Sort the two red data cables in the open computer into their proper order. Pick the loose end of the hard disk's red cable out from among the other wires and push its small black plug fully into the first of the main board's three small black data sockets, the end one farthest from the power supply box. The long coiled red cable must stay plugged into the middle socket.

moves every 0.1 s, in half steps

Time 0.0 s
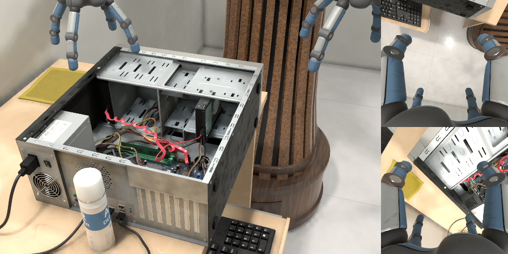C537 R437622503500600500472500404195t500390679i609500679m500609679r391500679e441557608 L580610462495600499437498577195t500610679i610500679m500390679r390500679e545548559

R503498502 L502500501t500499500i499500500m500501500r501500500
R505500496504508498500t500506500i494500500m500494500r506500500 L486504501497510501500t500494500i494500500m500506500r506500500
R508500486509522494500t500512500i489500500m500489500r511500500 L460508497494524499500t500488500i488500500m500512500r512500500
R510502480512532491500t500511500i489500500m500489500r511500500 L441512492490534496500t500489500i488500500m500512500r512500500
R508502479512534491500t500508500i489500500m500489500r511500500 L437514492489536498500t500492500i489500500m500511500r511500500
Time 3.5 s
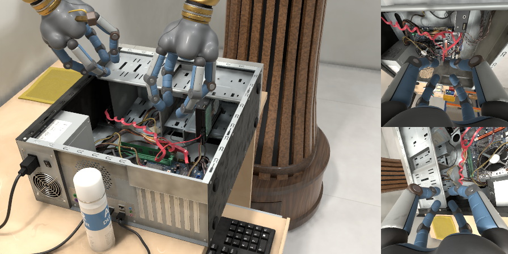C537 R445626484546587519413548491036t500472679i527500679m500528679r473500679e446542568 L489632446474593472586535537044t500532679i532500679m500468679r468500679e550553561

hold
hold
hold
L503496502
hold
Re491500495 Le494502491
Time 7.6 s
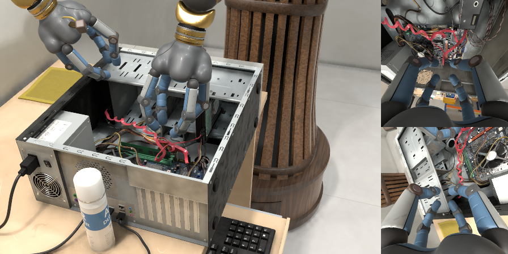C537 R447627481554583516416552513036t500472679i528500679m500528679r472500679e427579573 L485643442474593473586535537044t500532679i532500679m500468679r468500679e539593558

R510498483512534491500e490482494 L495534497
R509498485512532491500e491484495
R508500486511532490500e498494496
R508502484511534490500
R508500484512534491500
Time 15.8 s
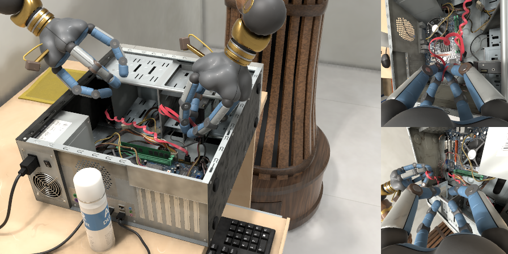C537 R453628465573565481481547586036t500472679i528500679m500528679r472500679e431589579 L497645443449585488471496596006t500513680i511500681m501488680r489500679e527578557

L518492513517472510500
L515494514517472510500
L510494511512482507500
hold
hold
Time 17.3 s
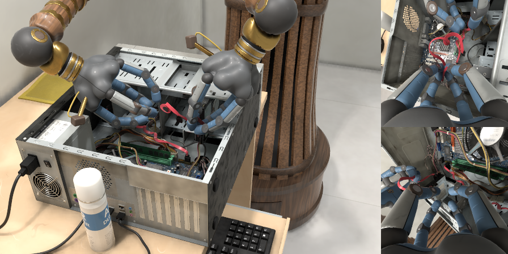C537 R471645464577562510470521593036t500472679i528500679m500528679r472500679e443580557 L501644446445583487452482586006t500513680i511500681m501488680r489500679e525576559

R550506488507496500500e532474452
R544504489
R533504492
R528504496
R525502497500500500500
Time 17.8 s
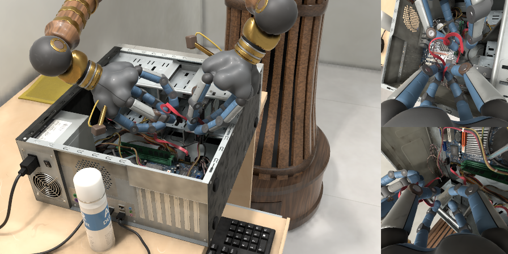C537 R481648461577562514469518593036t500472679i528500679m500528679r472500679e449579551 L501644446445583487452482586006t500513680i511500681m501488680r489500679e525576559

R525502497
R526502495
R526502495
R525502497
R516500501
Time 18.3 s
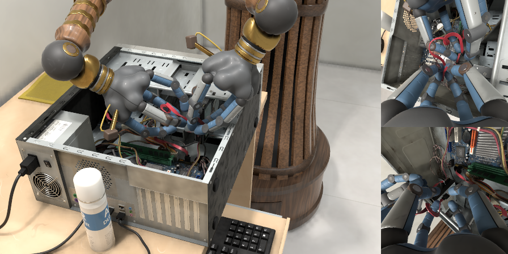C537 R488649459577562514469518593036t500472679i528500679m500528679r472500679e452580550 L501644446445583487452482586006t500513680i511500681m501488680r489500679e525576558

hold
hold
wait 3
R504496505
hold
hold
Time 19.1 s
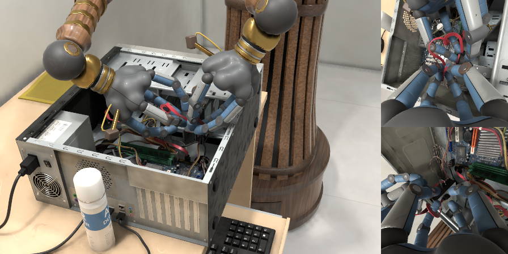C537 R488649459577562514469518593036t500472679i528500679m500528679r472500679e452580550 L501644446445583487452482586006t500513680i511500681m501488680r489500679e525576558

hold
R502496504
R501494503t500503500i497500500m500497500r503500500
Rt500505500i495500500m500495500r505500500
Rt500505500i495500500m500495500r505500500
Rt500505500i495500500m500494500r505500500
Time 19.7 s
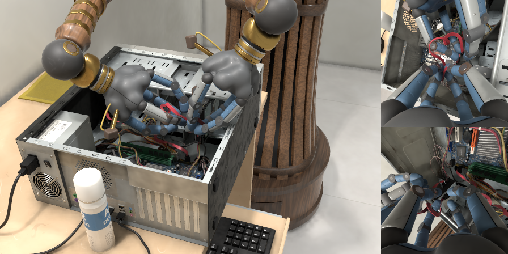C537 R488649459577562514469518593026t500477679i523500679m500523679r477500679e452580550 L501644446445583487452482586006t500513680i511500681m501488680r489500679e525576559

Rt500505500i495500500m500494500r505500500
Rt500505500i494500500m500494500r506500500
Rt500505500i494500500m500494500r506500500
Rt500505500i494500499m500494499r506500499
Rt500505500i494500499m500494499r506500499
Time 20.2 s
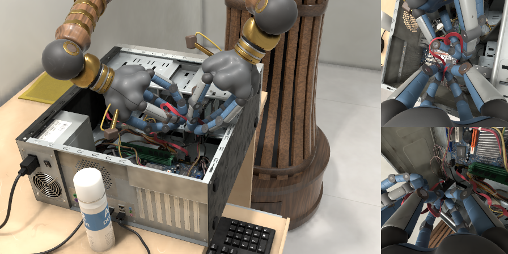C537 R488649459577562514469518593011t500485679i516500679m500516680r485500679e452580550 L501644446445583487453482586006t500513680i511500681m501488680r489500679e525576559

Rt500505500i499500499m500499499r506500500
Rt500502499i497501499m500497498r502500499
Rt500511494i483501491m500482491r516500491
Rt500520487i470501481m500469481r528500480
Rt500525483i464501473m501462473r536500473
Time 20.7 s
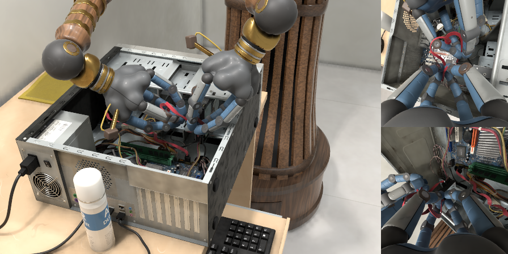C537 R488649459577562514469518593004t500489678i512499678m498512679r488501678e452580550 L501644446445583487453482586006t500513680i511500681m501488680r489500679e525576559

Ri465501474
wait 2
Lt500485491i477500485m499522486r520500487
L502494501t500497495i493500492m499506493r505500494
L502492501501500498500t500511498i512500497m499489498r487500498
L499492502502500497500t500516499i518500498m498483499r481500500
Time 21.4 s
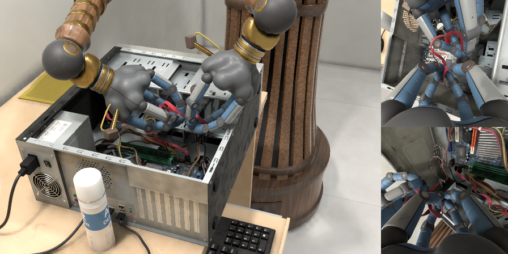C537 R488649459577562514469518593003t500489678i511498678m498512679r488501678e452580550 L501644446446583487452482586009t500516678i514500678m504487677r489501676e525576558

L499492502504502498500t500517501i519500500m496480502r478499503
L502492501504502498500t500514502m496485502r488500502
L502492501503500495500t500510502i506500500m499495501r496500501
L502494501505500491500t500508502
L502494501508502491500t500499500i494500498m500506498r506500498e497482475
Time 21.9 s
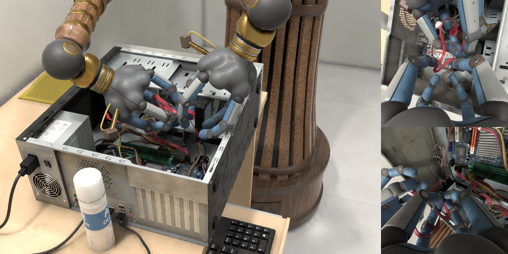C537 R488649459577562514469518593003t500489678i511498678m498512679r489502678e452580550 L500643446450586490452482586043t500532678i533500678m500469679r469500679e524574557

L503494502510502487500t500490497i485500494m500514494r514500493
L504492500515502483500t500485494i478500490m500521490r521500489
L504494500517504480500
L506494499518504478500t500493497i489502495m500508496r508500496
L507494497519504477500t500499501i499503501m500498502r498500503
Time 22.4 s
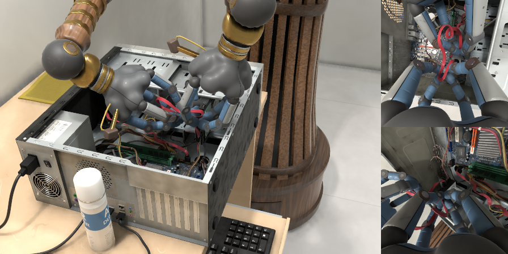C537 R488649459577562514469518593003t500489678i511498678m498512679r489502678e452580550 L501642446467594506450477584010t500518673i515497671m500488670r489501669e525569548

L507494497523504474500t500503502i504503503m500494504r494499505
L506492499522504476500t500504503i505503504m500493505r493499505
L506494501514504485500i504502503m500494504r494500504
Lt500503502i503501502m500495503r495500503
R504496505 L502496504500500500500t500502502i502501502m500496502r496500502
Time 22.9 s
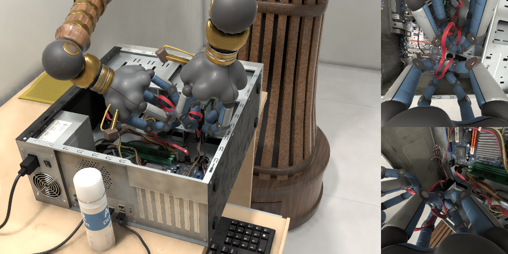C537 R488649459577562514469518593003t500489678i511498678m498512679r488502678e452580550 L503642445481596519449473582023t500522677i523499676m500479676r480500676e528564536

hold
Lt500501501i501501501m500498501r498500501
hold
Lt500501500i500501500m500498501r498500501
L502498501t500504500i503501500m500495501r495500501
L500496500t500508501i506502501m500492502r491500502
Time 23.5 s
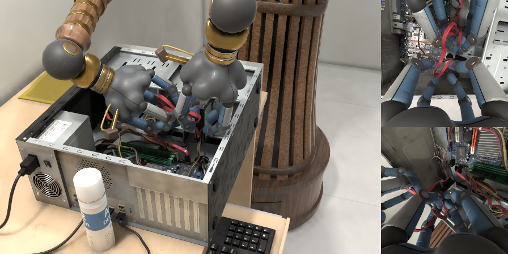C537 R488649459577562514469518593003t500489678i511498678m498512679r488502678e452580550 L502642445480596519449474582032t500526678i527498678m500474678r475500678e528564536

L499492497t500508501i507502500m500491501r490500501
L500486496t500504501i504502500m500495501r494500501
L504478493t500505500i505502500m500495500r495500500
L506472490t500504500i504502500m500496500r496500500
L507466488t500505500i506501499m500495500r495500500
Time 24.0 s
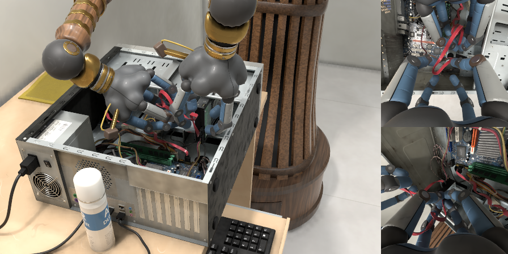C537 R488649459577562514469518593003t500489678i511498678m498512679r488502678e452580550 L502637443481596519449474582050t500535679i536500680m500465679r465500679e528562535

L512464488i505501499m500496500
L516462486
L516466486
L510484495i499500500
Li498499500
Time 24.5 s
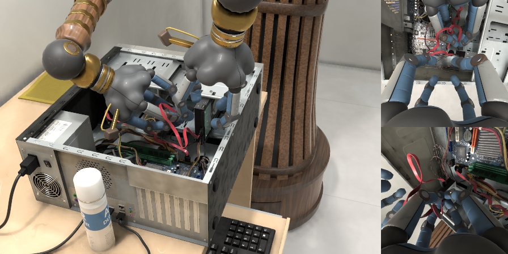C537 R488649459577562514469518593003t500489678i511498678m498512679r489502678e452580550 L505631440480596519449474582056t500537679i540501679m500462679r463500679e528559532

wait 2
Li499500500
R503498502499500502500 L505498503
R506502499494500506500 L512488500e502488489
R506510494485502512500 L520474498
R510514492482504515500 L529464499
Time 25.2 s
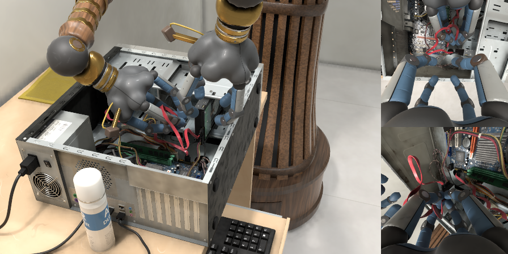C537 R488651458574567509468522592003t500489678i511498678m498512679r489502678e450582553 L508627440480596519449473582056t500537679i538500679m500462679r463500679e527558532

R512516491483502513500 L538460502499500502500
R513520490483502513500 L553458509493500507500
R515522488484502511500e501510510 L567458517489498514500e479486527
R517526487487502510500 L573464526487496518500e468464532
R521528485487502510500 L572468532487498518500e467450527
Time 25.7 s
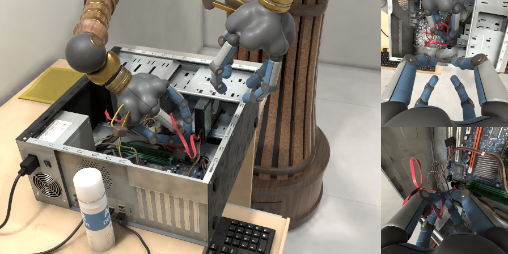C537 R491657454567574499467531589003t500489678i511498678m498512679r489502678e450587558 L521618443471595510450475583056t500537679i538500679m500462679r463500679e522554539

R522530488490502508500 L568476535488498516500e472446518
R517528492494502506500 L565482533488498516500e477442511
R511528497 L562488536489498514500e486462508
R507524500 L560492537489498514500e492472502
R503514502 L540494527492498509500e496480500
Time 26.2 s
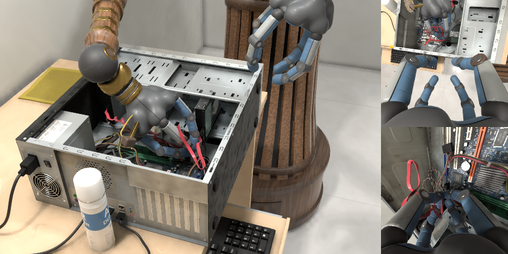C537 R494665451564577494467534588003t500489678i511498678m498512679r489502678e453590558 L538613453455589496452479585056t500538679i538500679m500462679r462500679e515542544

L517496510e499488494
Le502498492
R503498502 L502500501
hold
hold
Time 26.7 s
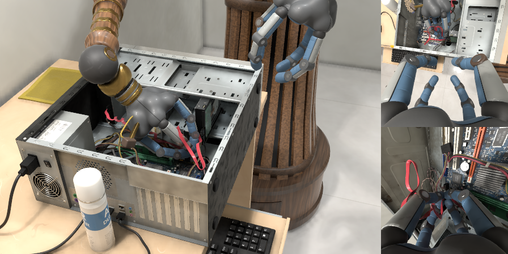C537 R494666451564577494467535588003t500489678i511498678m498512679r489502678e453590558 L539613454455589496452479585056t500538679i538500679m500462679r462500679e515541544

R503498502
R504498500
hold
hold
R512500500497500501500
R518504497
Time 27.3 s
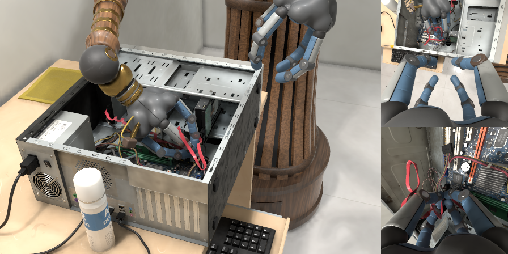C537 R495666451564577494467535588003t500489678i511498678m498512679r489502678e453590558 L539613454455589496452479585056t500538679i538500679m500462679r462500679e515541544

R517508499499498502500
R512514500
R512522503
R511528505
R512528507 L503500499
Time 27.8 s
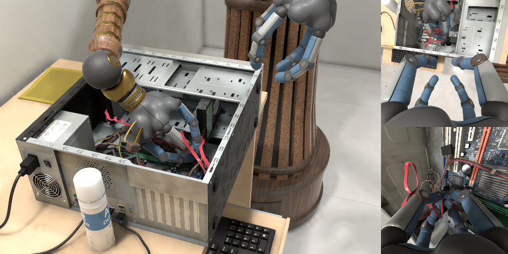C537 R496669450565576494466536587003t500489678i511498678m498512678r489502678e455590557 L539613454455589496452479585056t500538679i538500679m500462679r462500679e515541544

R511524509
R512516507
L503498502
hold
hold
R511512505
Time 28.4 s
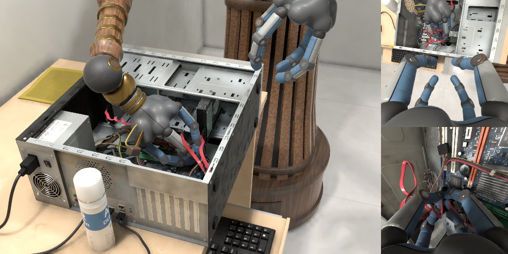C537 R496671451565576494467536587003t500489678i511498678m498512678r489501678e456590557 L539613454455589496452479585056t500538679i538500679m500462679r462500679e515541544

R511514505499500502500
R509514505
R509516505499500502500
hold
hold
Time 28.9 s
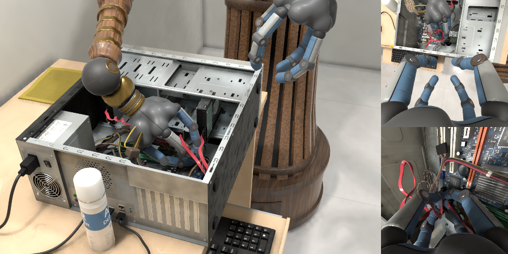C537 R496672451566575493468537587003t500489678i511498678m498512678r489501678e457590556 L539613454455589496452479585056t500538679i538500679m500462679r462500679e515541544

hold
R511512505
R514516504
R514520504
R514522504
hold
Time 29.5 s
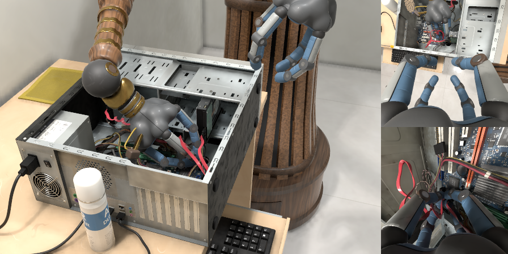C537 R496673451567574493468537587003t500489678i511498678m498512678r489501678e457590556 L539613454455589496452479585056t500538679i538500679m500462679r462500679e515541544

hold
R515518502
R518522502
R521524501
R521528501
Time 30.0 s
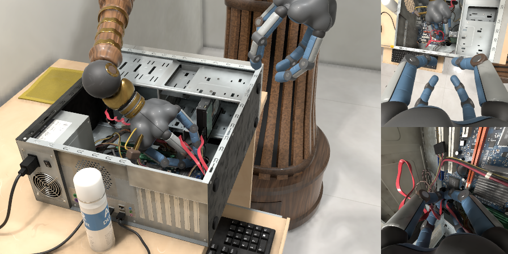C537 R496673451567574493467537587003t500489678i511498677m498512678r489502678e458590556 L539613454455589496452479585056t500538679i538500679m500462679r462500679e515541544

R521532501 L503500499
R521536501
hold
hold
Ri468502476
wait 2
R518528502
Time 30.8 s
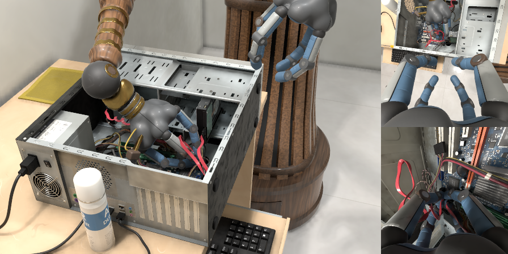C537 R496673451567574493467538587003t500489678i510498677m497512678r489502678e458590555 L539613454455589496452479585056t500538679i538500679m500462679r462500679e515541543

R516522501
R513514501
R511508502
R509500501 L503498502
R506494501
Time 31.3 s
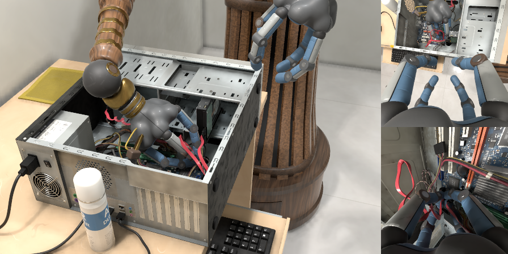C537 R496673451566575494467537587003t500489678i510498677m498512678r489502678e457591556 L539613453455589496452479585056t500538679i538500679m500462679r462500679e515541544

R506494501 L503498502
hold
R503496502
hold
R506494501
hold
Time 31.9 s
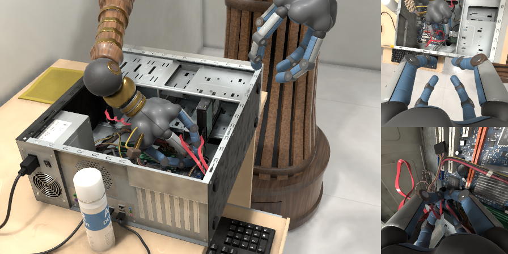C537 R496673451566575493467537587004t500489678i511498678m498512679r489502678e457592557 L539613453455589496452479585056t500538679i538500679m500462679r462500679e515541544

R503492502
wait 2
R503496502
R503498502t500523484m502466474r532498475
Rt500517489i476502483m502474482r524498483
R503498502t500504496i493502494m502491493r507498494
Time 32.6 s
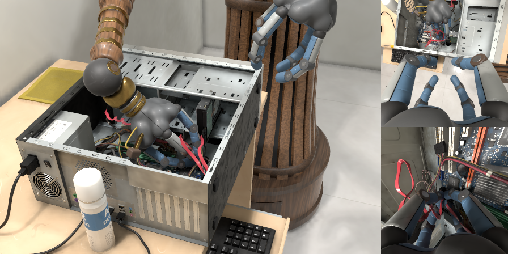C537 R496673452566575493467537587004t500488678i511498678m498512679r489502678e457592557 L539613454455589496452479585056t500538679i538500679m500462679r462500679e515541544

Rt500495500i505502500m502504499r495498500
Rt500494501i507503502m502505501r493498501
R503498502t500495501i507503502m501504501r492498502
Rt500496501i507504502r491496502
Ri507505503r490496503
